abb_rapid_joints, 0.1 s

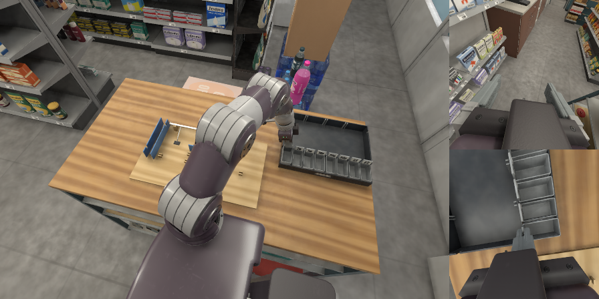R joints 110 52 38 54 -34 34 98, -174 -634 933, -33 0 -94, -1 100 0, 3. L joints 64 -9 44 129 -61 -51 16, 336 410 1183, 85 18 -50, 21 -98 0, 94. Torso joints 854. Base. Head -75 58. Camera -44 -68 1716, 14 -51 -85, -97 -26 0
T_ROB_R: MoveAbsJ [109.6,51.8,37.8,54.2,-34.1,34.2,97.9], vmax, fine, tool0;
T_ROB_R: g_MoveTo 2.9;
T_ROB_L: MoveAbsJ [64.3,-8.8,43.6,129.4,-61.0,-51.4,15.7], vmax, fine, tool0;
T_ROB_L: g_MoveTo 94.0;
Set_torso [854.5];
Set_base [0.0,0.0,0.0];
Set_head [-75.1,58.1];

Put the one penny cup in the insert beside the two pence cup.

T_ROB_R: MoveAbsJ [109.6,52.6,38.0,53.7,-34.5,33.7,98.4], vmax, fine, tool0;
T_ROB_R: g_MoveTo 0.0;
